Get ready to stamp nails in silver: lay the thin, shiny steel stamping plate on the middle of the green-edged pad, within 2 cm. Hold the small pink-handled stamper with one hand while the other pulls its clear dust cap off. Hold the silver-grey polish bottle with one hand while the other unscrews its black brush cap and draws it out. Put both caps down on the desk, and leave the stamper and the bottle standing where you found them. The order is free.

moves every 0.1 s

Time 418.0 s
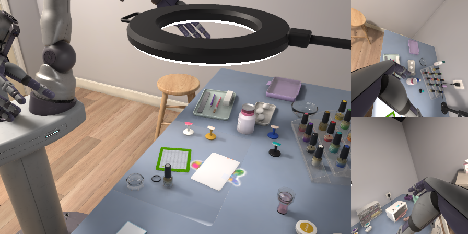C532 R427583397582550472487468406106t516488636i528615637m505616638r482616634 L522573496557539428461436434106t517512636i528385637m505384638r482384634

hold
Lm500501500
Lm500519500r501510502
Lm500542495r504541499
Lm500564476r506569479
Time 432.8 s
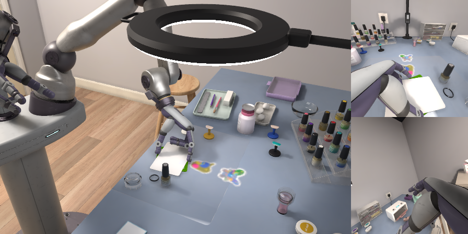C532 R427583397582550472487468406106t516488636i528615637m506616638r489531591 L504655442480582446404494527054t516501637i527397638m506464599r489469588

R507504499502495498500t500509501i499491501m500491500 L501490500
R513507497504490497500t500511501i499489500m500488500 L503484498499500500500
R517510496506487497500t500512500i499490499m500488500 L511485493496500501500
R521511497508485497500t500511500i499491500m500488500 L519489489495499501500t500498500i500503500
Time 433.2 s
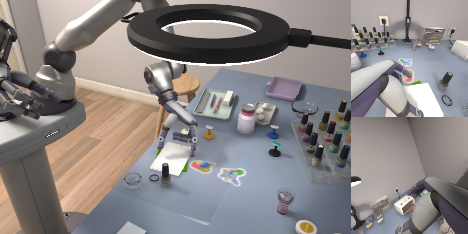C532 R433586396587548489501475403084t517501637i527602638m506602638r489531588 L507648440480580443404495527054t516501637i527397638m505464599r489469588

R523512497509485497500t500511500i499488500m500488500 L524494487494499501500t500492500i499508500
R524513496510485497500t500504500i500496500m500498500 L526496485494499502500t500489500i499511500
R524513497511485499500t500514500i499493500m500494499r500499496 L527498484495499502500t500490500i499511500
R525513497512485500500t500503500i500498500m500496500r500501500 L528499483495499502500t500490500i499511500
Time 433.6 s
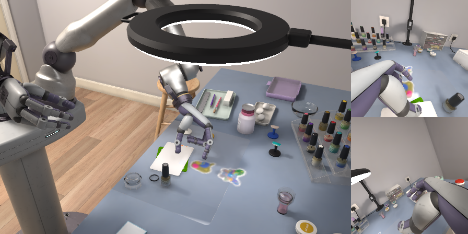C532 R444592397588545517523491403063t517514637i526592638m505593638r489530586 L518647433479574436404495526036t517489637i526410638m505464599r489469588

R527514496511486501500m500498500r500500501 L528500483495499502500t500491500i500505500
R528515496510486503500t501512498i499492499m500492499r500500498 L529499483496499502500t500493500i500505500
R530514497510485504500t500499500i500499500m500499500r500500501 L529499482497499503500t500498500i500503500
R531514497509485506500m500501500 L529499482498498503500t500498500i500503500
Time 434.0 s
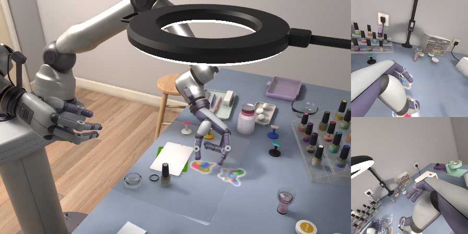C532 R456599396579545543544508411055t517517637i526589638m505588637r489530587 L531646426476569432404492526026t516482637i525416638m505464599r489469588

R531515497506485508500 L528499483498497502500t500494499i499508499m500501498r500500498
R533516497503485509500 L528499483498497502500t500499500i500501500m500500499r500499500
R534516497500486510500 L528499483499496502500m500500501r500500501
R534515498496488511500 L528499483499495502500t500502500m500500501r500500501
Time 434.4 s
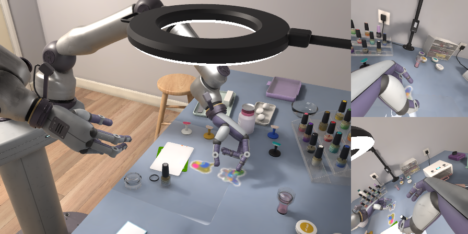C532 R469606396560554559560518422062t516512637i526591638m505591637r489531588 L543646418477567429403489522023t516480637i525418638m505464598r489469588

R534514498492489511500 L527499482499495502500
R535515499490489510500 L528500482500494502500
R534515500489490510500 L527499482500493502500
R535515500489491510500 L527499483499492501500
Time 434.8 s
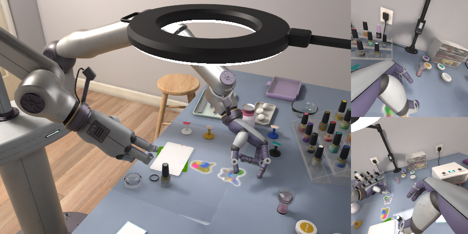C532 R484614396540571558570518430062t516512637i526591638m506591637r489531588 L556645411480565427402486514023t516481637i525418638m506464599r489469588

R534514500489491509500 L527499483498492501500
R534513499488491509500 L526499483498492501500
R533513500487493510500 L524499483498492500500
R529512501486495509500 L522499485498491500500
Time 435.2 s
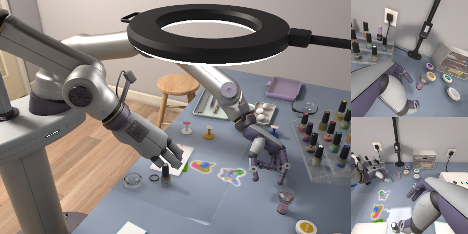C532 R497621396521586547575517436062t516512637i526591638m505591637r489531588 L567645403488563423401485503023t516481637i525418638m505464599r489469588

R524510501487498507500 L521500486498492500500
R516507501490500505500 L517500488498493499500
R509503501495500503500 L510500494
R503501500 L503500498499498500500
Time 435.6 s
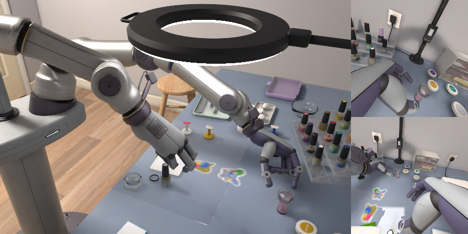C532 R503623396514592537575514436062t516512637i526591638m506591637r489531588 L573644399494562422401485495023t516481637i525418638m506464599r489469588

hold
hold
L502504495
L503508489
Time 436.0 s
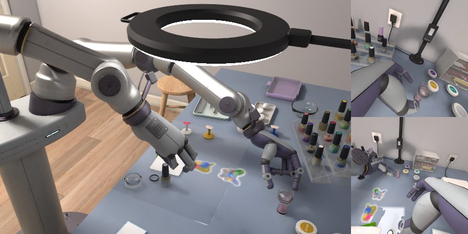C532 R503624396514592537575514436062t516512637i526591638m505591637r489531588 L574646398495561421401485495023t516481637i525418638m506464599r489469588

L502511485
L502511484500500499500
L501512484
L500511486t500497500i500504500
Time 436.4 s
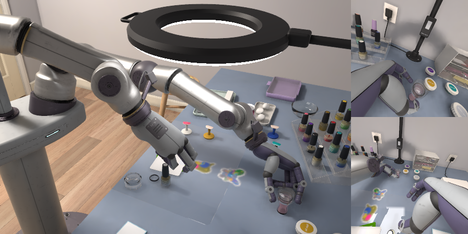C532 R503624396514592537575514436062t516512637i526591638m505591637r489531588 L574651391495562421401485495023t516481637i525418638m505464599r489469588

L499508491t500496500i499505499
L498505494t501486498i499514497m500501496r500501496
L499502497t500499500i500501500m500499500r500500499
Lt500491498i499509498m500500498r500501498
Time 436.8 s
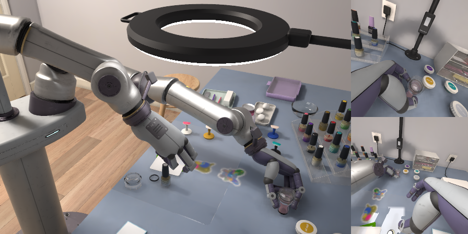C532 R503624396514592537575514436062t516512637i526591638m506591637r489531588 L574653389495562421401485495012t517473636i525426637m506464597r489470586

Lt499504501i500495501m500499502r500500502
Lt500501501i500499501
Lt500499501i500500501
L500499501t500496500
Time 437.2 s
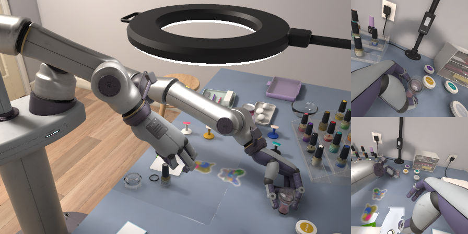C532 R503624396514592537575514436062t516512637i526591638m506591637r489531588 L574653389495562421401485495010t517472637i524427638m505463598r489470588

Lt500495500i500504500
Lt500495500i500504500
L500501500t500496500i500504500
Lt500500499i500501500
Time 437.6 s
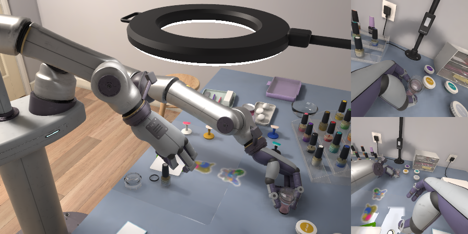C532 R503624396514592537575514436062t516512637i526591638m506591637r489531588 L574652389495561421401485495005t517468637i524430638m505463598r489470588

Lt501489497i499511497m500501498r500500498
Lt502477492i498522491m500502495r500502495
Lt503470489i498529487m500502495
Lm500502495r500501495
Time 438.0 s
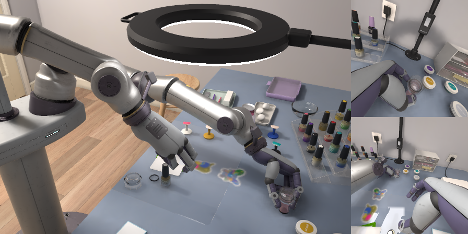C532 R503624396514592537575514436062t516512637i526591638m505591637r489531588 L574652389495561421401485495001t515466636i524432638m506465594r489471583

Lt505471489m500502495r500501495
Li498528486m500502495r500501495
Lm500502495r500501495
Lm500501495r500501495
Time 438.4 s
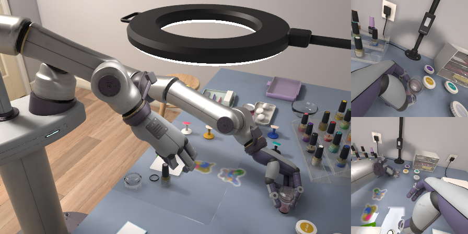C532 R503624396514592537575514436062t516512637i526591638m505591637r489531588 L574652389495561421401485495000t515466636i524432637m506468588r489472577

Li498528487m500501495r500501495
Lm500501495r500500495
L500500500m500501495
R502501502499499499500 L501493499
R504502504 L502484501m500500497r500499498
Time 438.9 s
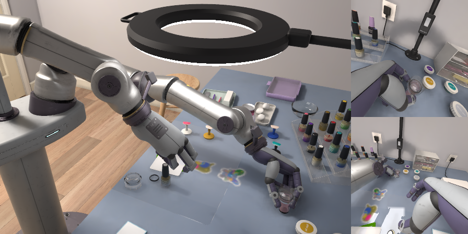C532 R503624396515592536576513436062t516512637i526591638m505591637r489531588 L574651389495562421401485495000t514466636i524433637m506469581r489473572

R506502506500499499500 L507477508500499500500
R507502507500499499500 L512476517
R508502508500498498500 L514481522500498500500
R509502509500498498500 L514487523500498500500t509471489m500499499
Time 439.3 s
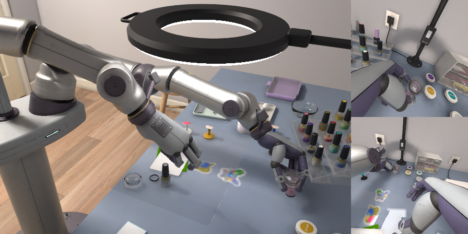C532 R506625399516592537577512438062t516512637i526591638m506591637r489531588 L578642395496562421401485493000t513466636i524433637m505469580r489472570

R509503509500498498500 L512491525500498500500
R508503508499498498500 L509492525500498500500
R509502508499498498500 L505492526
R510503511500498498500 L495495525500502500500
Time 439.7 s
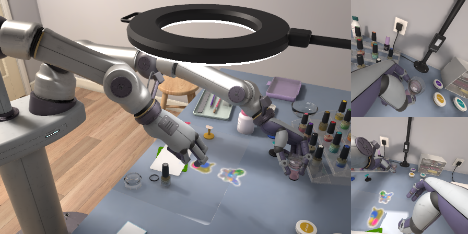C532 R510626403517592536579509440062t516512637i526591638m506591637r489531588 L582638407499561421402485490000t513466636i524433637m505468579r489472570

R511503512500498498500 L484497523500506500500
R512501512499498497500 L475500520501510501500
R512502513499498497500 L467502516501513501500
R511500514 L460502514500515501500t510471489
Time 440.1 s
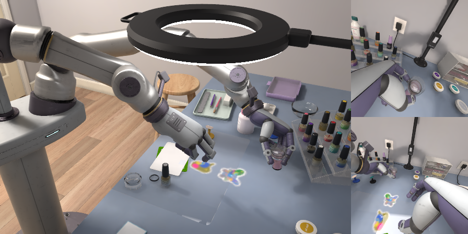C532 R515627409519591536582505443062t516512637i526591638m506591637r489531588 L572638415488562422401485503000t513466636i524433637m506468579r489472570

R511499513500499498500 L455503513500515501500
R511498514499498498500 L452504514500515500500
R511497513499499498500 L453504513500516500500
R510496513499500498500 L453504514500516501500
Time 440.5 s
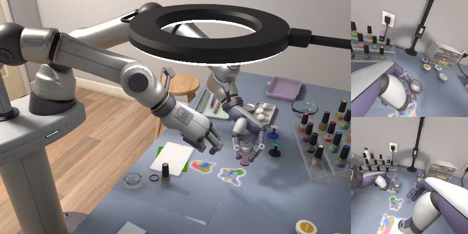C532 R520626415521591536583503444062t516512637i526591638m505591637r489531588 L551640421472562427404486524000t515466636i524432637m505468579r489472570

R508495512 L455504512500515501500
R507495512500499499500 L460503511500513501500
R506497509500499499500 L468503508500511501500
R505497508 L480502505500507501500
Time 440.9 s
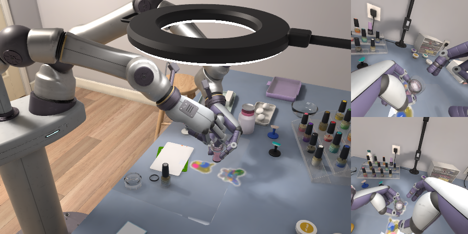C532 R523624420522591535583501445062t516512637i526591638m505591637r489531588 L533641426459562433410485541000t515466636i524432637m505468579r489472570

R505497508500500499500 L490502502500504501500
R505497506 L497500500
R504498504499500499500 L499500500
hold
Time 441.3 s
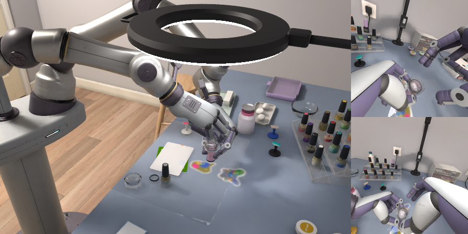C532 R525623423523591535583500445062t516512637i526591638m506591637r489531588 L530642427456562435412485545000t515466636i524432637m506468579r489472570

hold
R500499500
hold
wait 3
R503507503501500500500
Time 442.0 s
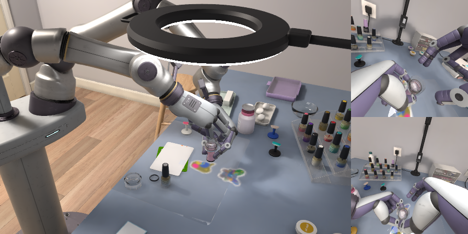C532 R525623423524591535583499445062t516512637i526591638m506591637r489531588 L530642427456562435412485545000t515466636i524432637m506468579r489472570

R506514505t500506500i500497500m500497500r500500499
R506519504t500502500i500498500m500498500r500500499
R503520503t500505500i500497500m500497500
R501518501t501515498i499492499m500492499r500499496
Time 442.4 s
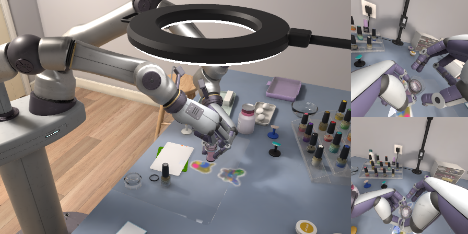C532 R527630425523591535583500445056t517516637i526588638m506589638r489531588 L530642427456562435412485545000t515466636i524432637m506468579r489472570

R501513500t500500499i500499500m500500501r500500501
R500507500t500509498i500494499m500494499r500500499
R500502501t499494500i500502500m500501500r500501502
Rt500495501
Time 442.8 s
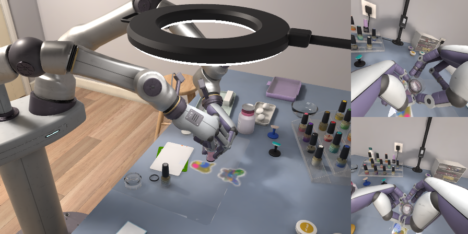C532 R527634425524591535583500445043t517524636i525583637m505583637r489531587 L530642427456562435412485545000t515466636i524432637m506468579r489472570

Rt500499501i500498500m500498500r500500502
Rt500504501m500496501 Lt510470488i498529486
R500500499t500505500i500496500
Rt500505500i500496500m500496500
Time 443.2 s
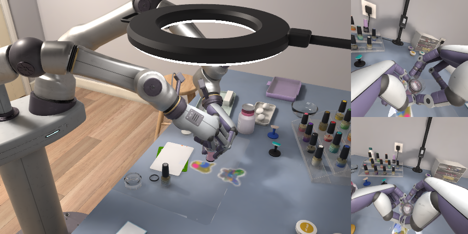C532 R527634425524591535583500445042t517523637i525581638m505581638r489531589 L530642427456562435412485545000t517467636i524433637m505468579r489472570

Rt500504500i500496500m500494500
Rt500504500i500501500m500499500
Rt500504500 Lt507470488
Rt500505499i500497500m500496499r500500499
